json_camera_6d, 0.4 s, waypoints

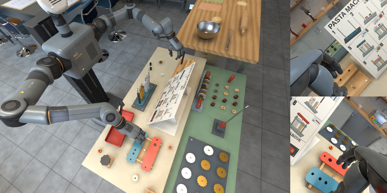R -54 209 729, 4 54 84, 89 36 -27, 70, tips 17 3 124, 28 90 125, 6 90 124, -16 90 121. L 217 -298 960, 5 53 84, -79 -50 36, 31, tips 17 -23 124, 26 -70 125, 6 -70 124, -15 -71 121. Base. Camera 857, -5 -53 -85
{"right": {"position": [-0.054, 0.209, 0.729], "rotation": [0.448, -0.765, 0.463, 0.893, 0.357, -0.273], "gripper": 0.070, "thumb": [0.017, 0.003, 0.124], "index": [0.028, 0.090, 0.125], "middle": [0.006, 0.090, 0.124], "ring": [-0.016, 0.090, 0.121]}, "left": {"position": [0.217, -0.298, 0.960], "rotation": [-0.617, 0.682, -0.392, -0.785, -0.501, 0.364], "gripper": 0.031, "thumb": [0.017, -0.023, 0.124], "index": [0.026, -0.070, 0.125], "middle": [0.006, -0.070, 0.124], "ring": [-0.015, -0.071, 0.121]}, "base": [0.000, 0.000, 0.000]}

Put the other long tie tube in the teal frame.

{"right": {"position": [-0.054, 0.209, 0.729], "rotation": [0.448, -0.765, 0.463, 0.893, 0.357, -0.273], "gripper": 0.070, "thumb": [0.017, 0.004, 0.124], "index": [0.028, 0.090, 0.125], "middle": [0.006, 0.090, 0.124], "ring": [-0.017, 0.091, 0.121]}, "left": {"position": [0.319, -0.377, 1.047], "rotation": [-0.548, 0.725, -0.418, -0.835, -0.444, 0.324], "gripper": 0.031, "thumb": [0.017, -0.023, 0.124], "index": [0.025, -0.070, 0.125], "middle": [0.006, -0.070, 0.124], "ring": [-0.015, -0.071, 0.121]}, "base": [0.000, 0.000, 0.000]}
